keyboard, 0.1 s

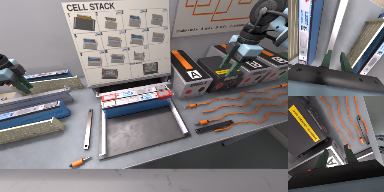R 362 273 381, 0 100 1, -7 1 -100, 50. L -546 349 339, 0 100 -1, -39 0 92, 28. Base. Head 0 50. Camera 461, 0 77 64, 100 0 0

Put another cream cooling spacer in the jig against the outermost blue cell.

B -1 15 -1.5
